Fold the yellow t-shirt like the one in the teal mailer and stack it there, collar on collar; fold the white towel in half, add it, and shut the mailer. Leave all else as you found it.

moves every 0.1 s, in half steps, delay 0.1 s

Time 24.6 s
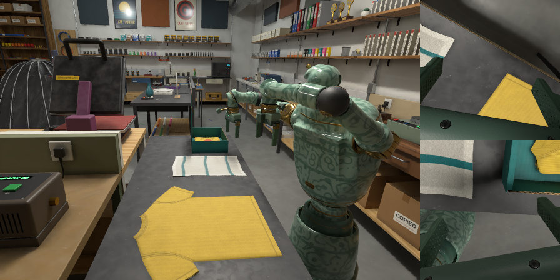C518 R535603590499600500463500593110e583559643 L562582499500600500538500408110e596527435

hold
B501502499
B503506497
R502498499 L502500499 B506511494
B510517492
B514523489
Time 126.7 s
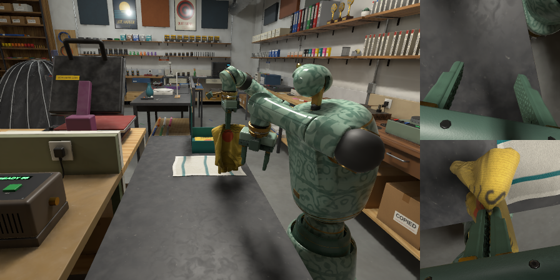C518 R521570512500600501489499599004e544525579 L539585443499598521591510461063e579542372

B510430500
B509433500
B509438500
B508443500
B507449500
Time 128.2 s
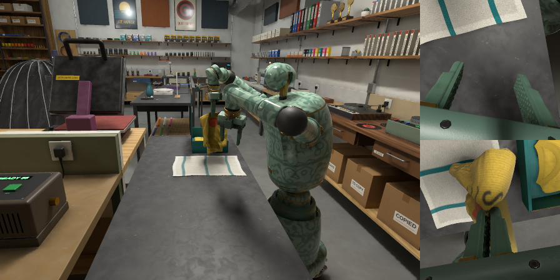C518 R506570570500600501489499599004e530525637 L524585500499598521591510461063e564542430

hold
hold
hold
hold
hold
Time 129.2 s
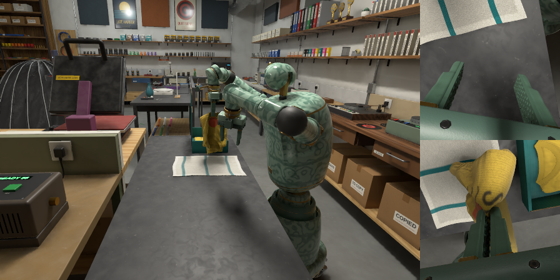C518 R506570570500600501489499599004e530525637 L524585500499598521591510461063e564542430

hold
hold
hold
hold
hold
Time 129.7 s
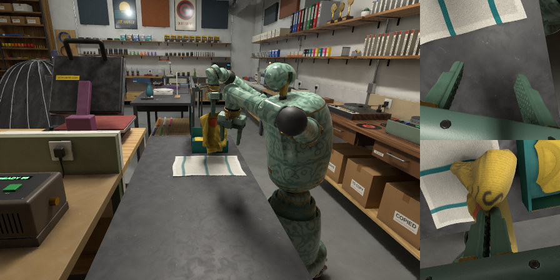C518 R506570570500600501489499599004e530525637 L524585500499598521591510461063e564542430

hold
hold
hold
hold
hold
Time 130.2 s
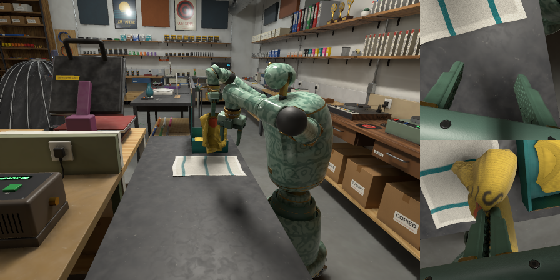C518 R506570570500600501489499599004e530525637 L524585500499598521591510461063e564542430

hold
hold
hold
hold
hold
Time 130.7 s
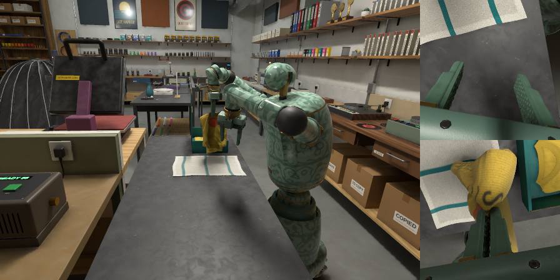C518 R506570570500600501489499599004e530525637 L524585500499598521591510461063e564542430

hold
R500490510500500503500
R499482518
R501478524498500504500
R499480526499500506500
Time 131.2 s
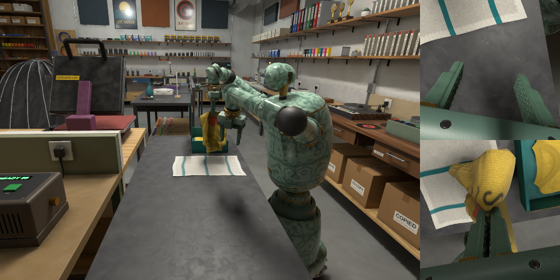C518 R506569572498600500488500599004e531525638 L524585500499598521591510461063e564542430

R498480527499500506500
R498478527501502504500
R500480530499502506500
R500482533499500506500
R498486534499500506500
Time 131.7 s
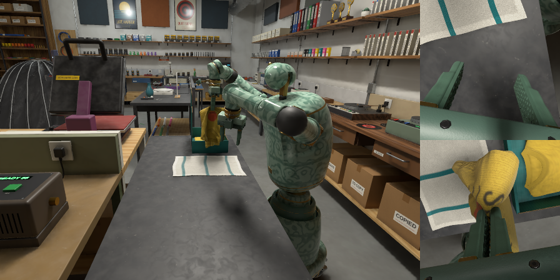C518 R505564578494600499489500599004e535523644 L524585500499598521591510461063e564542430

R498490537499500506500
R497494540
R498496544
R498498547501502502500
R499500548
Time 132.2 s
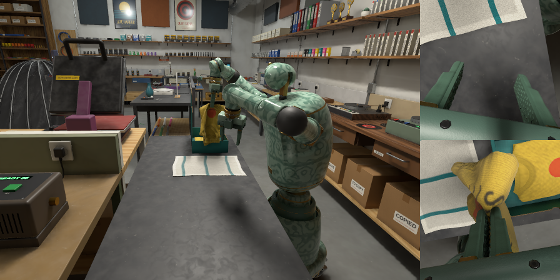C518 R504562589490599498489500599004e539525653 L524585500499598521591510461063e565542430

R499500548
R497498550e527504532
R498498547500502500500e532496529
R500498543e529498525
R502498539502502499500e527496519
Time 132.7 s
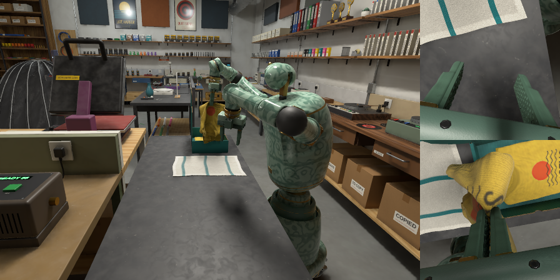C518 R504562601489599499490500599004e545527661 L524585500499598521591510461063e565542430

R500502533e522496516
R499506528500502497500e512508516
R501514524500500497500e500522517
R500524523500500497500
R499528518500500497500
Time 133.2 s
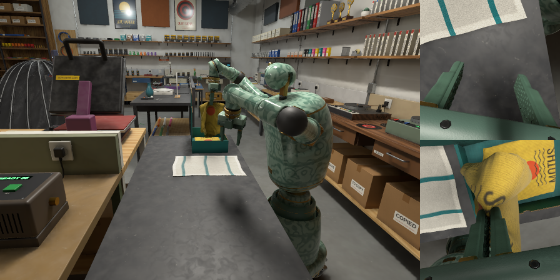C518 R503564610491600499490500600004e549529666 L524585500499598521591510461063e564542430

R500530517500500497500
R501532514500500497500
R501534514
R500536513500500497500
R501534512
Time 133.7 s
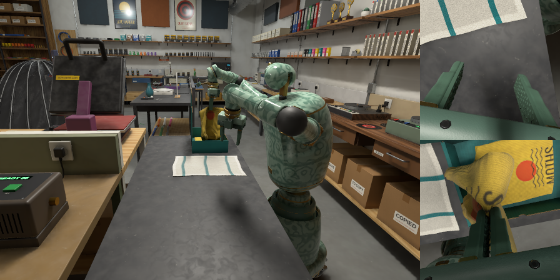C518 R503572614493600499490500600004e549535670 L524585500499598521591510461063e564542430

R500532507
R501520504
hold
hold
hold
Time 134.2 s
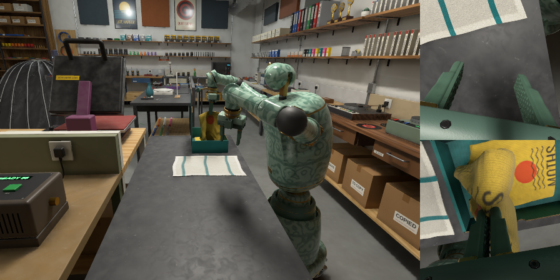C518 R503579616494600499490500600004e549539672 L524585500499598521591510461063e564542430

hold
hold
hold
R500506507
R501512514500502497500
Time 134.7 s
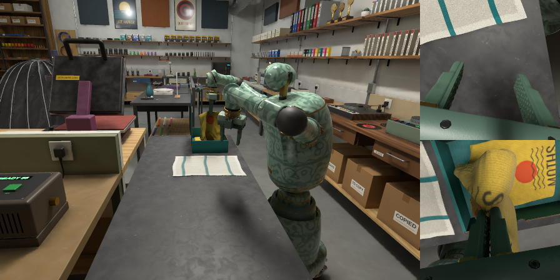C518 R503579616494600499490500600004e549539672 L524585500499598521591510461063e564542430

R502518519
R499518518
R499518518
R500520520500500497500
R500520520
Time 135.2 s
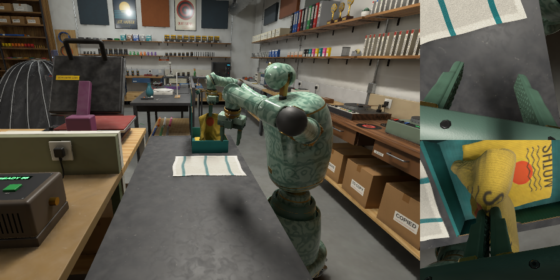C518 R502583620496600499491500600004e550542674 L524585500499598521591510461063e564542430

R499522521
R500524523502500499500
R500524523500500497500
R500526523
R500528523
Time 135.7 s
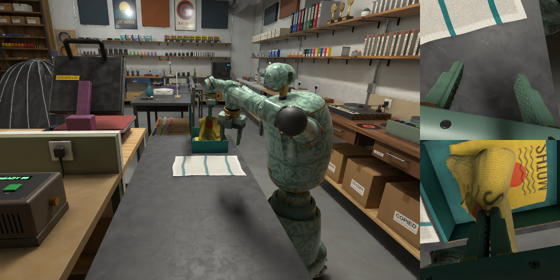C518 R502589625498600500490500600004e552547677 L524585500499598521591510461063e564542430

R499528526502500499500
R499528526
R499530526
R499530526499500498500
R499532526
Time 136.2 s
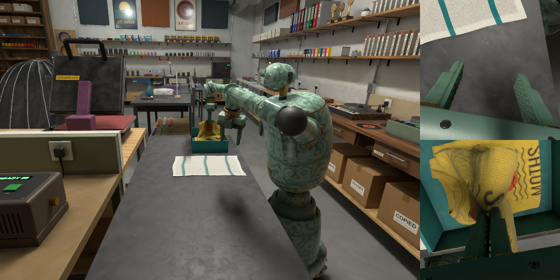C518 R502597632499600500491500600004e555552680 L524585500499598521591510461063e564542430

R498532524
R500532523
R501532522502502499500
R500532520
R499532518
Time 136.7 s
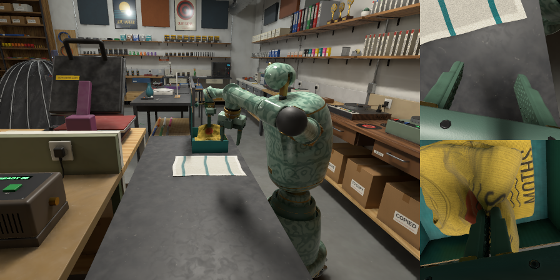C518 R501606638500600500491500600004e557557683 L524585500499598521591510461063e564542430

R498530517
R499528516500500500500
R501528514
R500528513
R500526513
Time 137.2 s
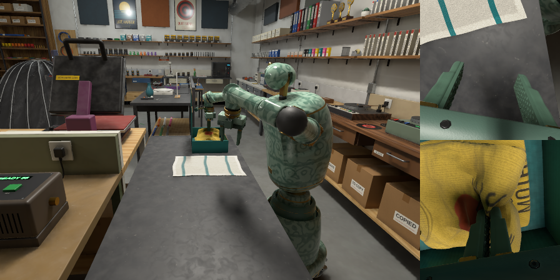C518 R501614642501600500491500600004e559560684 L524585500499598521591510461063e564542430

R500526510
R500524510
R502524509
R502524509
R500522507
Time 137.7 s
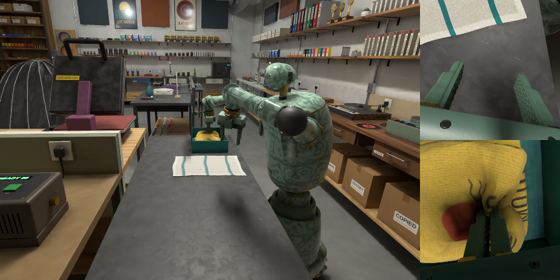C518 R500621645500600500491500600004e560563684 L524585500499598521591510461063e564542430

R501514504
hold
hold
hold
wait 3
R501500502500498500510
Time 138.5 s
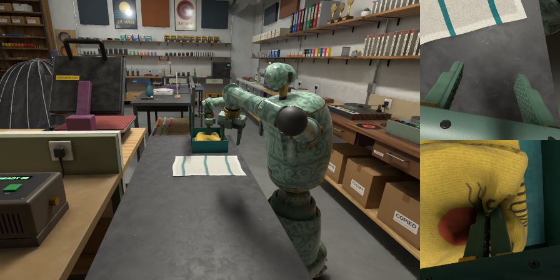C518 R500624646500600500491500600004e561564685 L524585500499598521591510461063e564542430

R500498503500498500511
R501496504
R499494506498500501510
R499492506
R499492508500500500515
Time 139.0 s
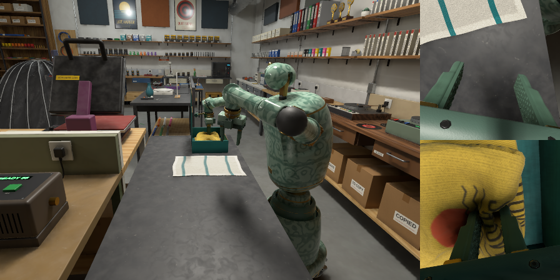C518 R500623647500600500490500600024e561564685 L524585500499598521591510461063e564542430

R498492511
R498490514500500500511
R500486513
R500480507500500500503
R502462503
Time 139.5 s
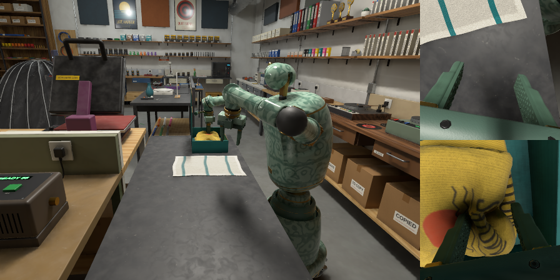C518 R500621650500600500490500600050e562564685 L524585500499598521591510461063e564542430

R505446496
R508440494
R508440491
R512442486
R516444478
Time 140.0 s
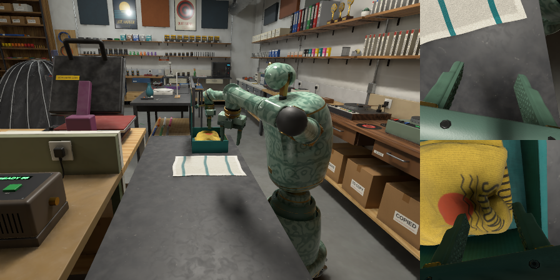C518 R501608649500600500490500600053e563561685 L524585500499598521591510461063e564542430

R520448470
R522452463500498500500e494476492
R524456459e491474492
R526458458e491474492
R526462458
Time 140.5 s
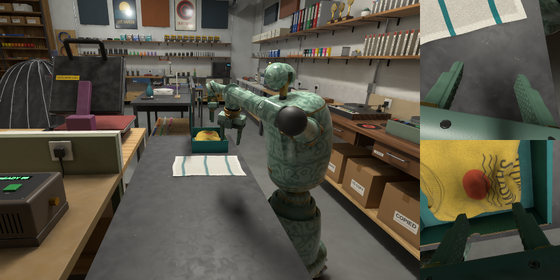C518 R506595641500600500489500599053e562556684 L524585500499598521591510461063e564542430

R525462456
R525464456
R524468459
R517480472
hold
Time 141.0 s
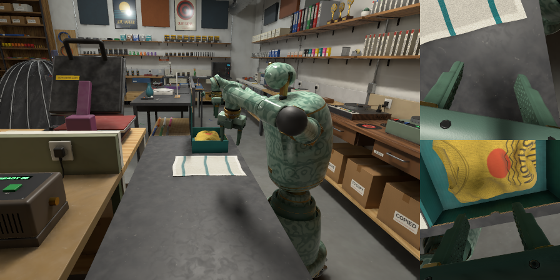C518 R512586630500600500489500599053e559550682 L524585500499598521591509461063e564542430

hold
hold
hold
R490510517
R481520534
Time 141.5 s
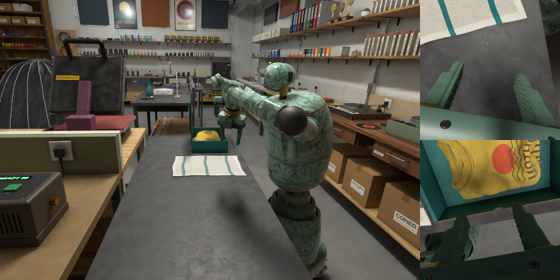C518 R513585629500600500489500599053e559549681 L524585500499598521591510461063e565542430

R475528544
R474530545500500500497
R473534543
R473536543
R474540542
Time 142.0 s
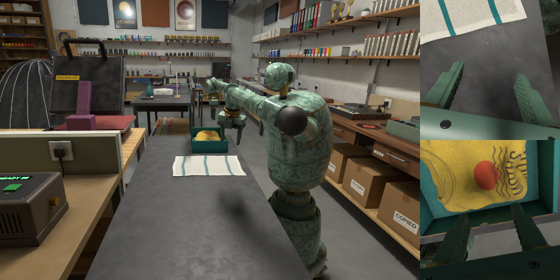C518 R507592639501600499489501599050e560554683 L524585500499598521591510461063e565542430

R477544540
R481548534
R485548526501502502497
R489548516
R493548508
